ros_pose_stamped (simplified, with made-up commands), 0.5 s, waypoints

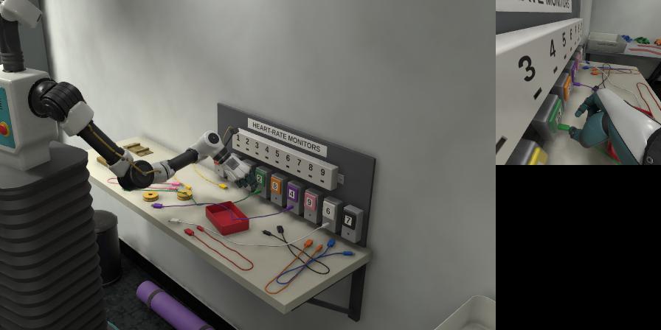R 505 -570 956, 50 -22 -84, -40 -92 0, 12, tips 15 29 124, 16 66 125, 6 45 66, -10 41 58, -22 40 54. Base. Camera -1047 -1478 1829, 78 47 -41, 52 -86 1
pose: {position: {x: 0.5050, y: -0.5699, z: 0.9556}, orientation: {x: 0.939, y: -0.197, z: 0.278, w: 0.058}}
gripper: {position: 0.0119}
thumb: {thumb_x: 0.0153, thumb_y: 0.0287, thumb_z: 0.1242}
index: {index_x: 0.0155, index_y: 0.0657, index_z: 0.1254}
middle: {middle_x: 0.0065, middle_y: 0.0454, middle_z: 0.0657}
ring: {ring_x: -0.0098, ring_y: 0.0408, ring_z: 0.0585}
little: {little_x: -0.0216, little_y: 0.0404, little_z: 0.0538}
base: {forward: 0.0000, left: 0.0000, turn_left: 0.000}

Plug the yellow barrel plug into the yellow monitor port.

pose: {position: {x: 0.4880, y: -0.5648, z: 0.9694}, orientation: {x: 0.939, y: -0.196, z: 0.278, w: 0.058}}
gripper: {position: 0.0127}
thumb: {thumb_x: 0.0154, thumb_y: 0.0276, thumb_z: 0.1243}
index: {index_x: 0.0154, index_y: 0.0664, index_z: 0.1255}
middle: {middle_x: 0.0065, middle_y: 0.0437, middle_z: 0.0732}
ring: {ring_x: -0.0098, ring_y: 0.0404, ring_z: 0.0634}
little: {little_x: -0.0215, little_y: 0.0388, little_z: 0.0590}
base: {forward: 0.0002, left: 0.0000, turn_left: 0.001}
